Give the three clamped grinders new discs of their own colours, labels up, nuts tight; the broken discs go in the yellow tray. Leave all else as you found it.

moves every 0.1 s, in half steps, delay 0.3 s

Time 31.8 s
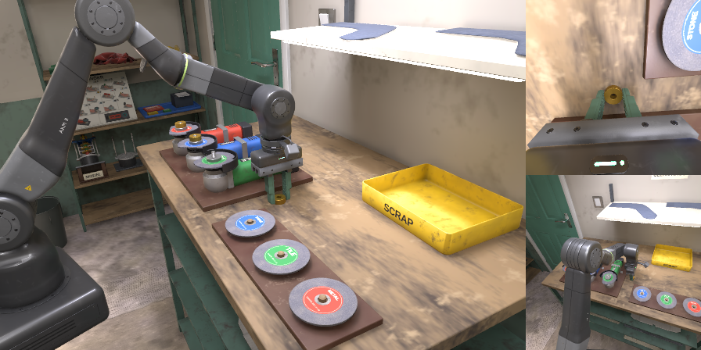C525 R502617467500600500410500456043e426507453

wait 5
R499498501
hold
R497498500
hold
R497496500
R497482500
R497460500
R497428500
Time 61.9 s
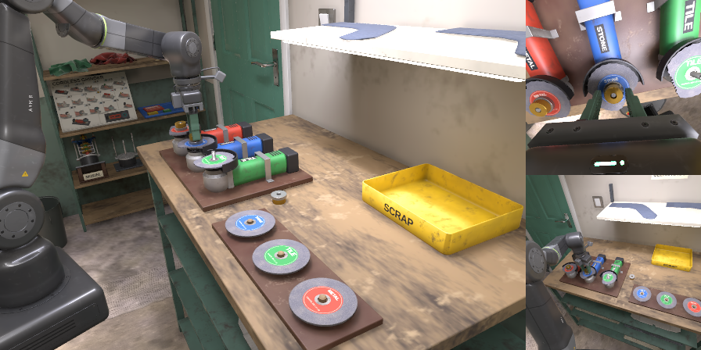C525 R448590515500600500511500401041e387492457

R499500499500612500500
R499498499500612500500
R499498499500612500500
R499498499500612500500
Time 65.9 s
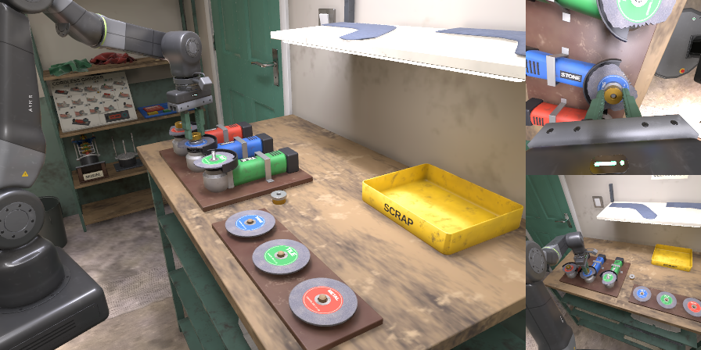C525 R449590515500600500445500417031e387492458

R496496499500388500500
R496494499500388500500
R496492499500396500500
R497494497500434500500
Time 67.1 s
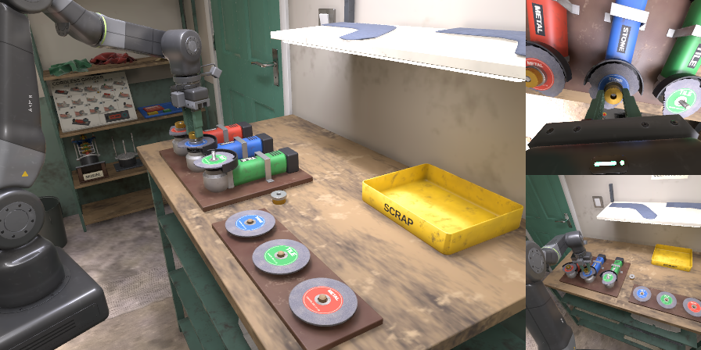C525 R448589515500600500567500426031e387492458

R535484492500562500500
R549496491500584500500
R556502489500596500500
R559504487500602500500
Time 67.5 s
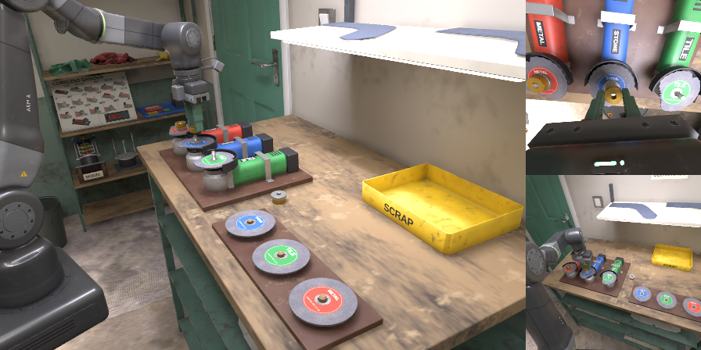C525 R452584514500600500548500412031e388492457

R559504487500604500500
R558504488500604500500
R556504489501604499500
R556514489500600497500
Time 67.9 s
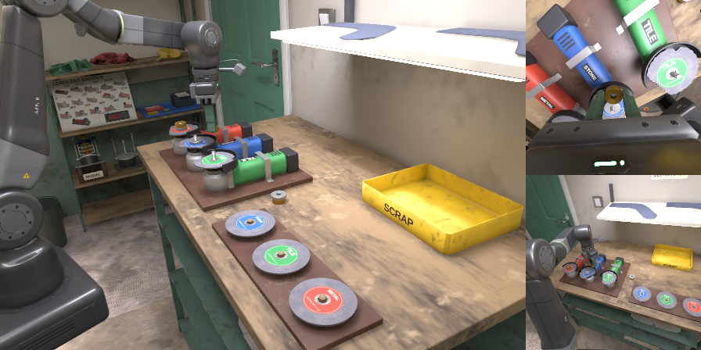C525 R465585512500600500477500403031e395495460

R551528490499592499500
R537554493500564500500
R518578495500534500500
R504592496
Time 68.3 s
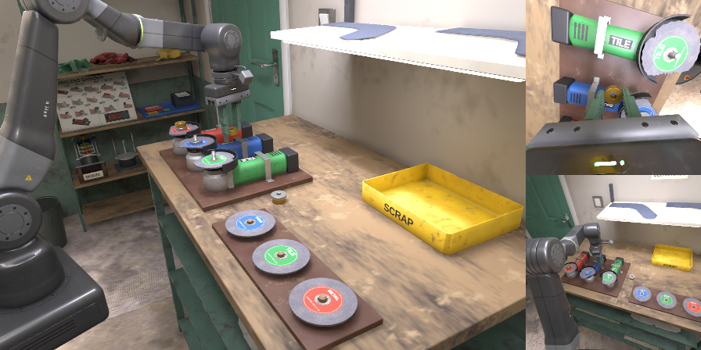C525 R477588510500600500418500443031e403499463

R499592499
R497568500501500499500
R497542500501500499516
R499516499
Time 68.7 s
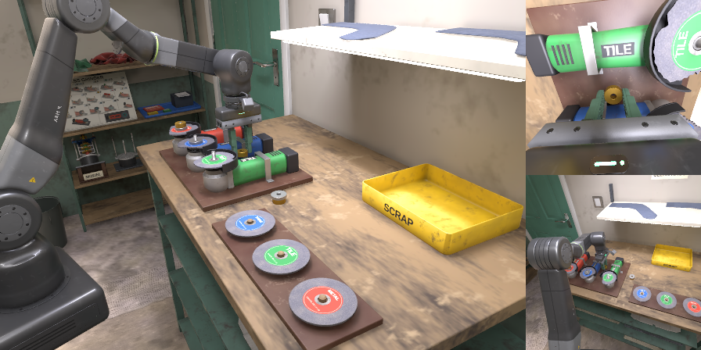C525 R479607510500600500410500456031e410504468

hold
hold
hold
hold
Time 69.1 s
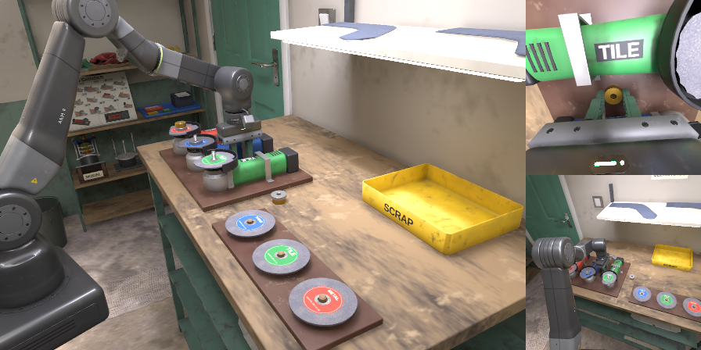C525 R479612510500600500410500456041e411505469

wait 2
R497478500
R497454500
R499418499
R499394499500502500504
R487394499500512500500
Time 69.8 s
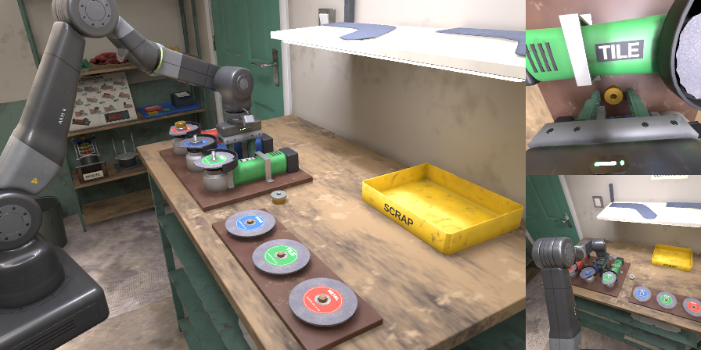C525 R479610510500600500410500456047e410504468

R475414504500528500500
R451446509500556500500
R428472513500582500500
R414486513500594500500
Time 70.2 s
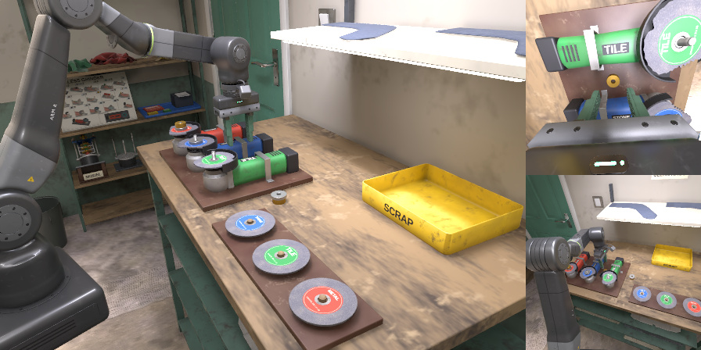C525 R478589510501600500408501462047e403498463

R414492513501598501500
R417496513501596501500
R424502511500590503500
R444520508500564500500
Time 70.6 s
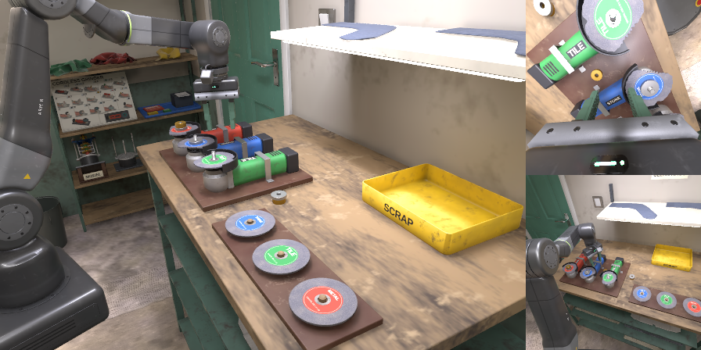C525 R463584512501600500402501520051e392493458

R469540504500536500500
R487544502501516501500
R496536499501506501460
R500518497500500500460
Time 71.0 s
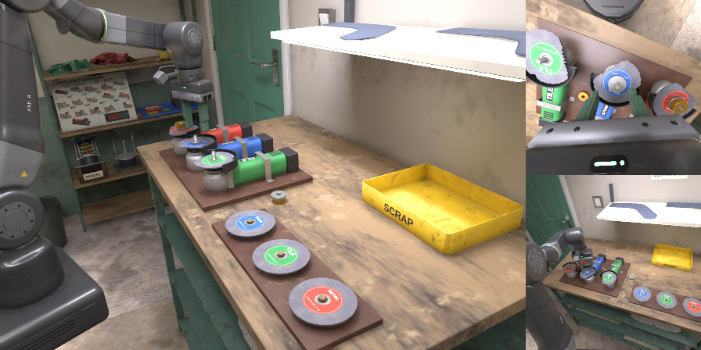C525 R449587515501600500427501568051e387491457

R500506497500500500460
R499500499500500500500
R499498499500500500465
hold
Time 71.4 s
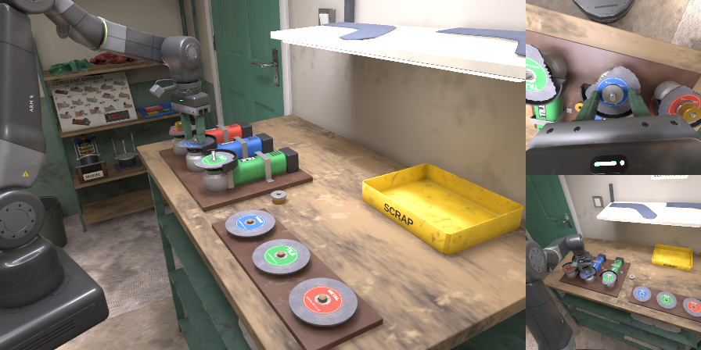C525 R448593515500600500430500572040e388492459

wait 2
R499486499
R499472499
R500460497
R503458497500508500500
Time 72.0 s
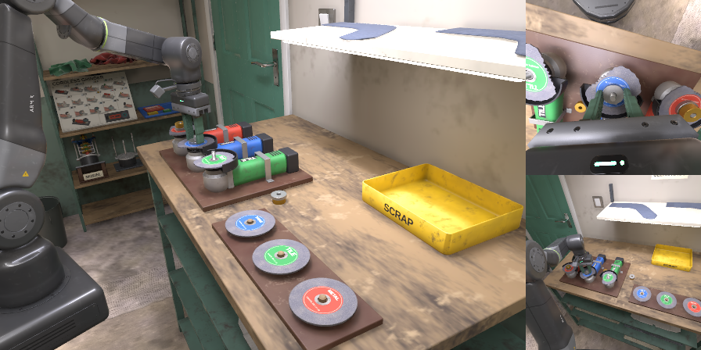C525 R448593515500600500430500572035e387492458

R517470497500532500500
R532486492500558500500
R545502490500580500500
R551508490500592500500
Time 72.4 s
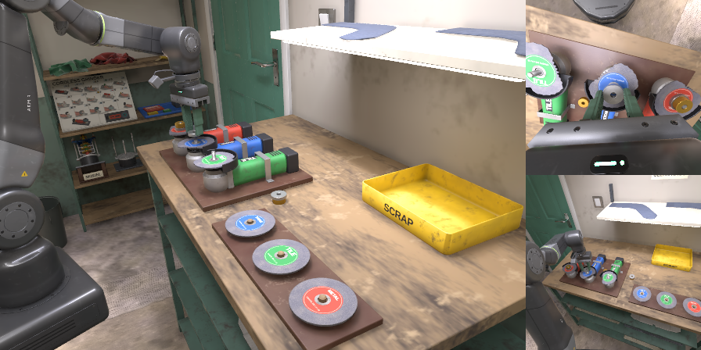C525 R449585515500600500434500575035e387491456

R553512490500596500500
R556510489501596499500
R555512488501596499500
R553510490501598499500
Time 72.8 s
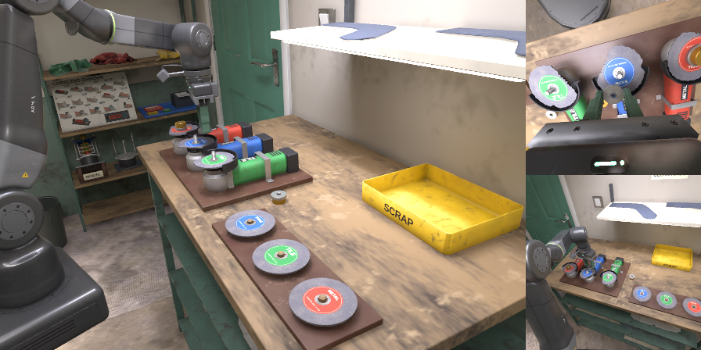C525 R459586513500600500488500599035e393494459

R553510490500598500500
R551510490500594500500
R542508490500576500500
R528506493500556500500
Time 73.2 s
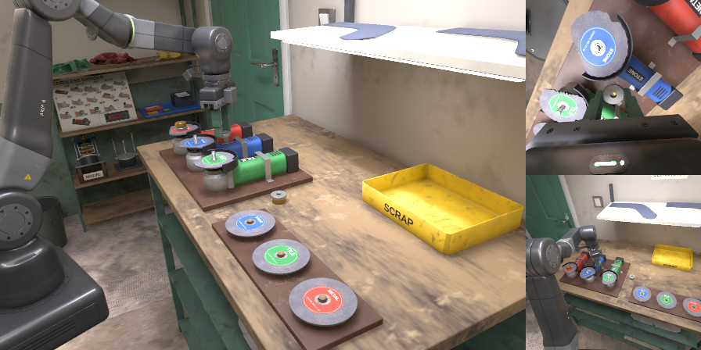C525 R471588511500600500556500583035e400497462

R514502497500530497500
R504500498
R499498499500500500500
hold
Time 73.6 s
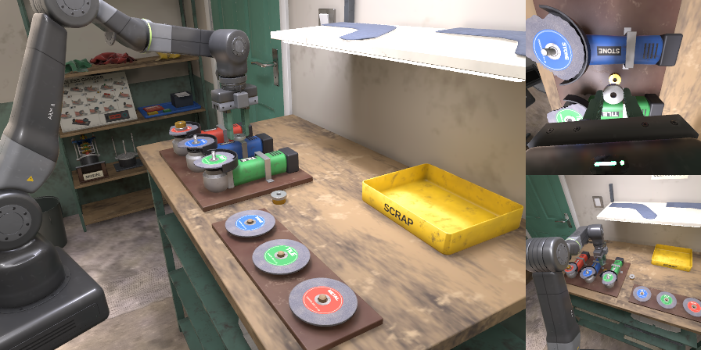C525 R479590510500600500589500545035e405500464

hold
R496518499
R496540499
R497568500
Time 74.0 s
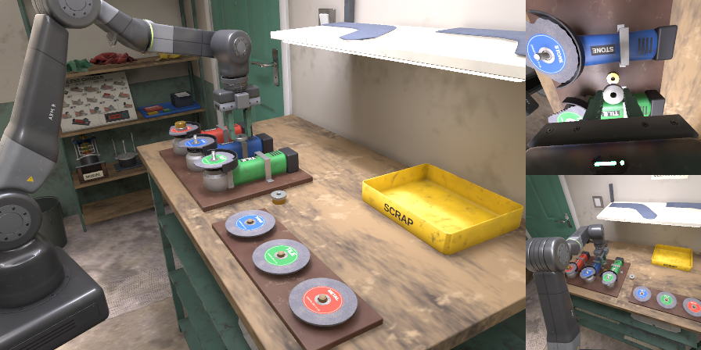C525 R479590510500600500590500544035e405500464

R497582500
R499570499
R499542499501500499512
R499518499
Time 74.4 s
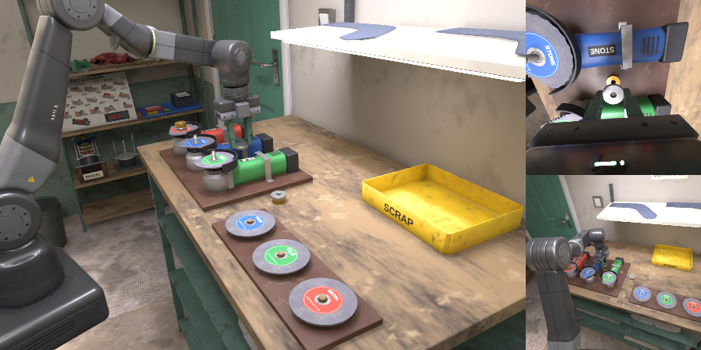C525 R479601510500600500590500544035e409503467

hold
hold
hold
hold
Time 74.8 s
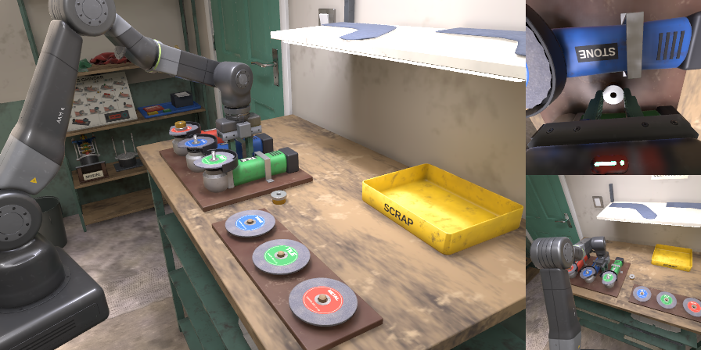C525 R479609510500600500590500544047e410504468

R499480499
R499460499
R499428499
R493406502499502501500
R482400513500508500500
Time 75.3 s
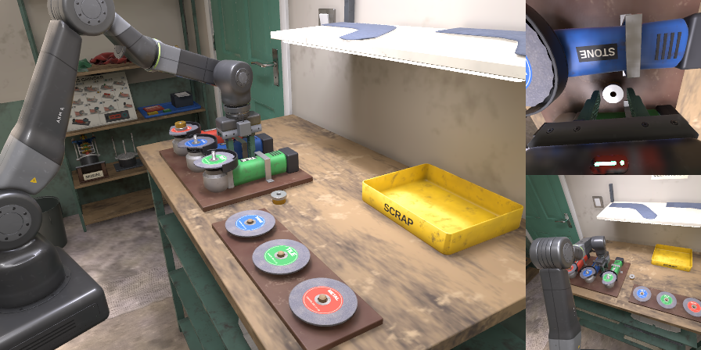C525 R479606510501600500590499544047e409503467

R464414527500514500500
R439440548500522500500
R419466564500530500500
R408482573500536500500
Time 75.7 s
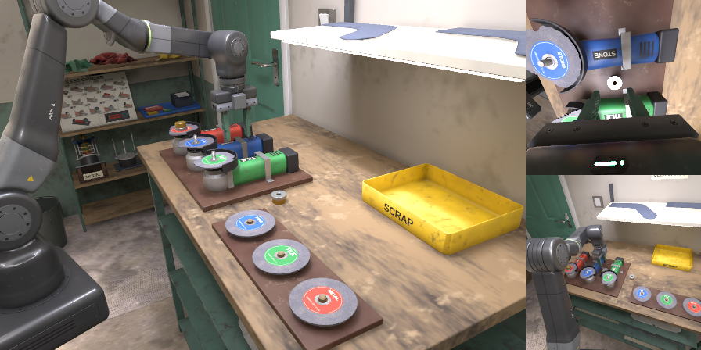C525 R475587513500600500592500539047e402498463

R405486576500538500500
R404488577500538500500
R404490577501536501500
R408490573501536501500
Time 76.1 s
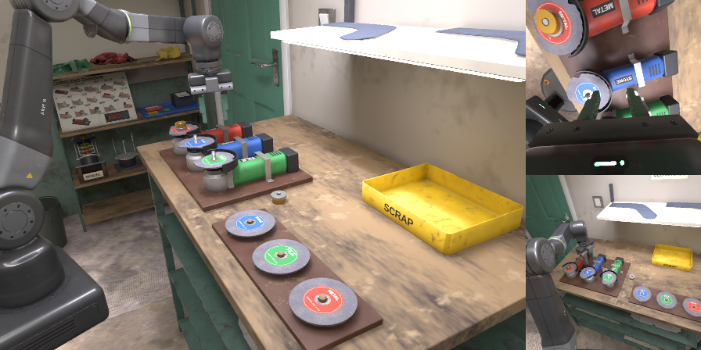C525 R457581527501600500599499515047e393496466

R417490565501534501500
R438494549500524500500
R460494531500516500500
R479496513
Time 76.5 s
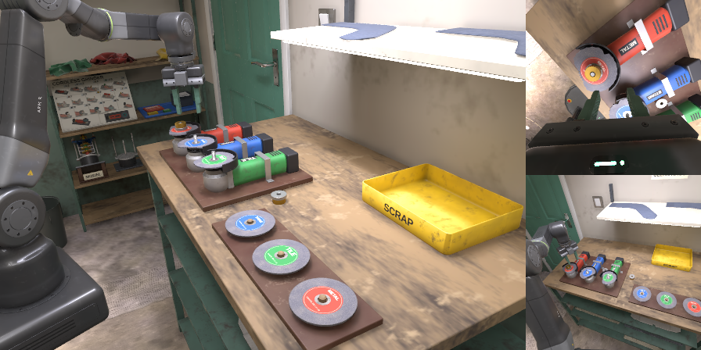C525 R438579543501600500599499489047e385496470

R493498502501502501500
hold
hold
hold
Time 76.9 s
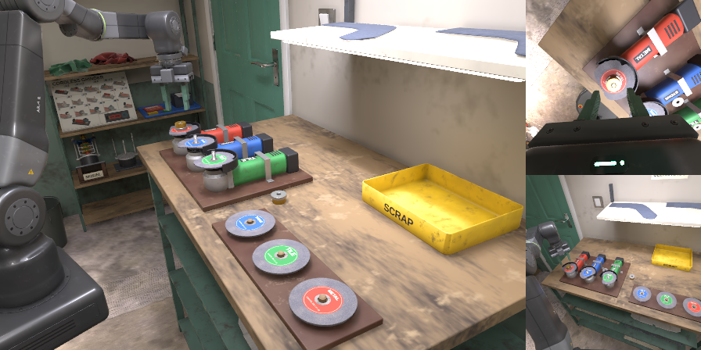C525 R432579548501600500598499482047e383497472

hold
hold
R500498497
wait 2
R500512497
R500526497
R500538497
R500540497
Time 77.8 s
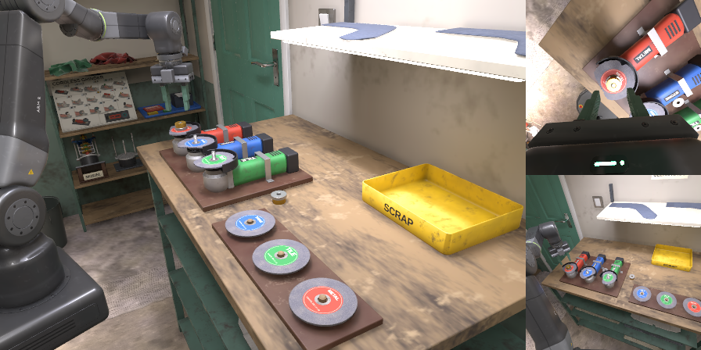C525 R432579548500600500598500482047e384497472

R498536496
R500526497
R500516497
R500508497
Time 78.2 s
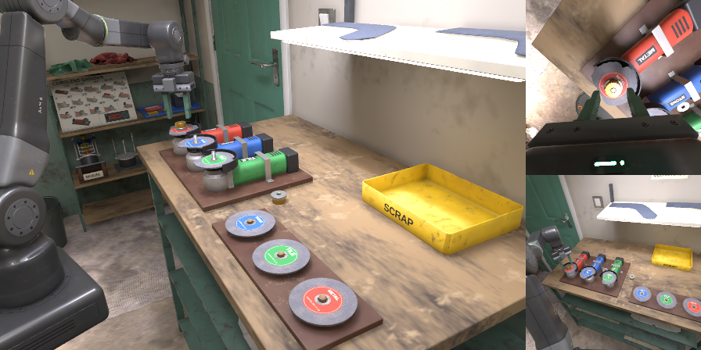C525 R433587547500600500598500482047e385498474

R499502499
hold
R499498499500500500460
R500498497500500500460
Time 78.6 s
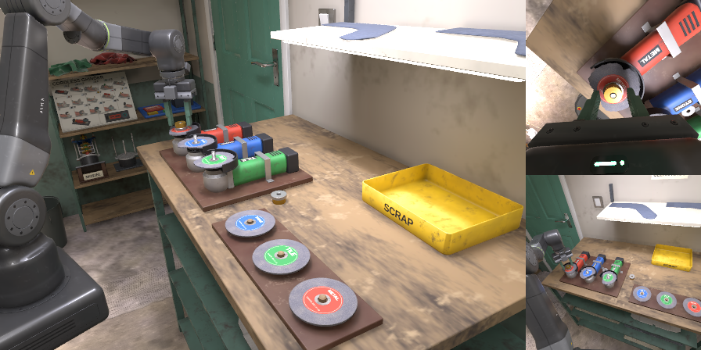C525 R433591547500600500598500482047e385498475

R500498497500500500460
hold
R499498499500500500462
hold
R499498499500492500500
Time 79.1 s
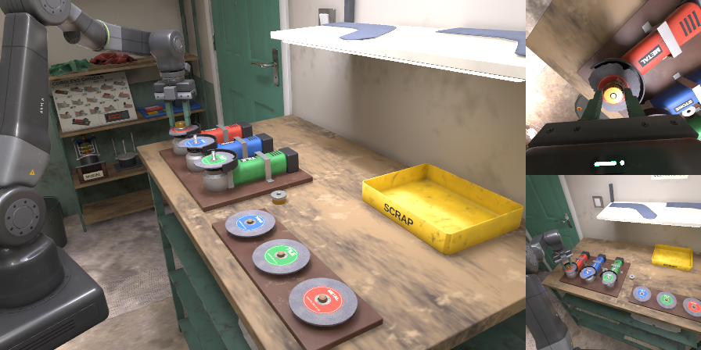C525 R433591547500600500598500482031e385498475

R499498499500454500500
R499498499500412500500
R499498499500390500500
R499498499500386500500
R499498499500386500500
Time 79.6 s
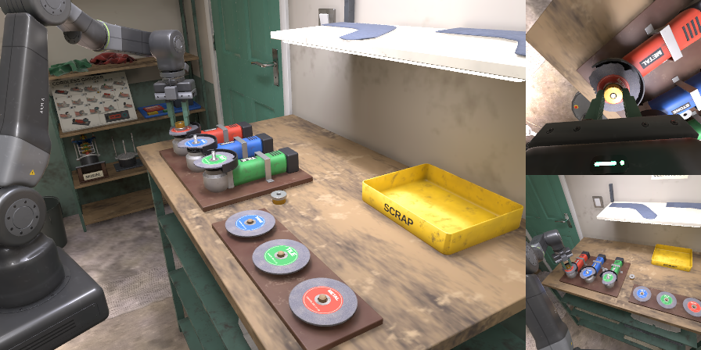C525 R433591547500600500600500504031e385498475

R499498499500386500500
R499498499500386500500
R497498497500386500500
R497498497500386500500
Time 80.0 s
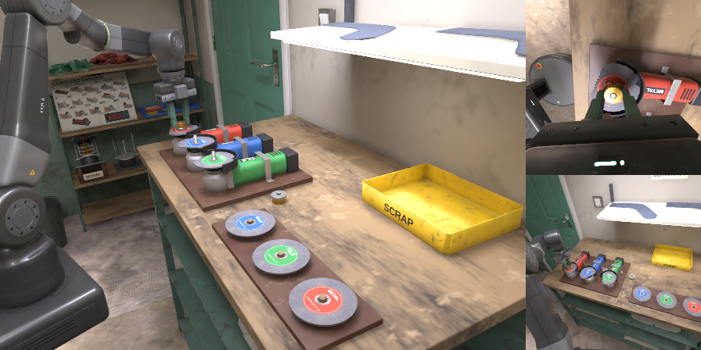C525 R433591547501600500564500577031e385498475

R497498497499386501500
R497498497499386501500
R497498497499386501500
R498498496500386500500
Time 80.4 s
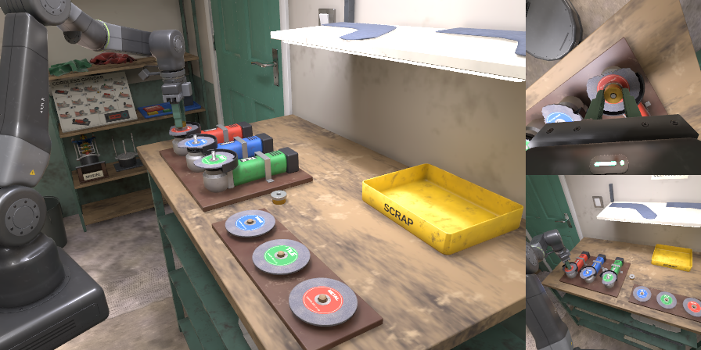C525 R433591547501600500486500599031e385498475

R497498494500386500500
R497498494499386499500
R497498494497386500500
R498498496497386500500
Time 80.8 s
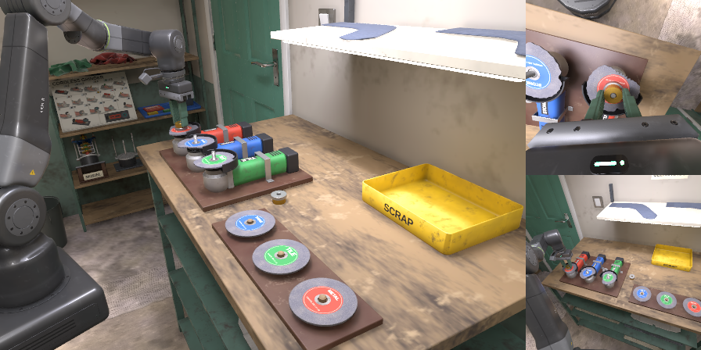C525 R433591548500600501417500556031e385498475

R498498496497386500500
R500498494500386500500
R500498494500386500500
R500498494500386500500
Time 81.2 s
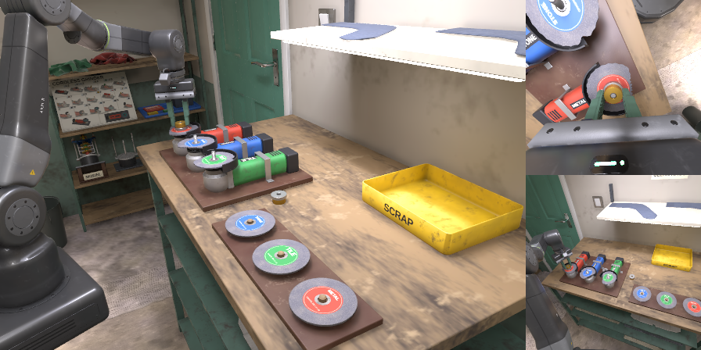C525 R433591548500600500403500476031e385498475

R500498494500386500500
R501498496500386500500
R501498496499386499500
R501498496499386499500
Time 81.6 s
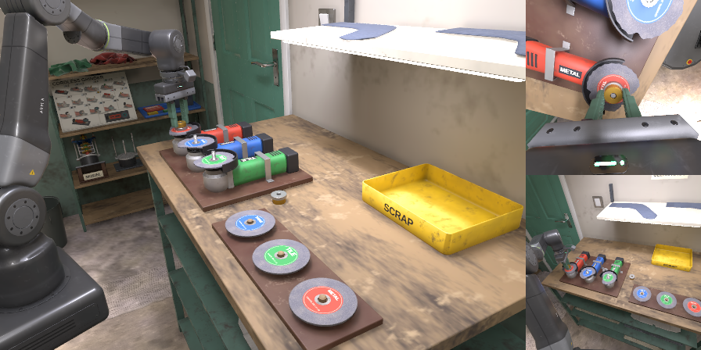C525 R432590548500600500453500412031e385498475

R500498497500384500500
R500498497500384500500
R500498497500394500500
R500498497500434500500
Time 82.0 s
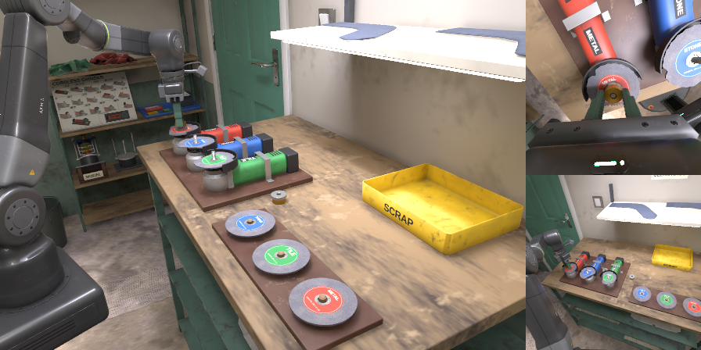C525 R432590547500600500534500406031e385498475

R500498497500474500500
hold
hold
R500498497500500500510
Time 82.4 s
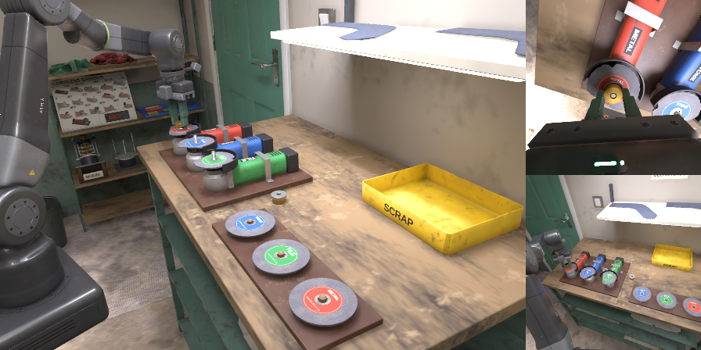C525 R432590547500600500582500443031e385498475

hold
hold
hold
R499498499500508500500
R499498499500546500500
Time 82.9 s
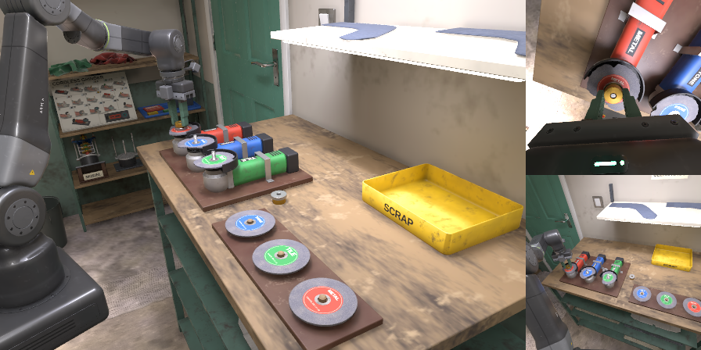C525 R433590547500600500583500444041e385498475

R500498497500588500500
R500498497500608500500
R500498497500610500500
R499498499500612500500
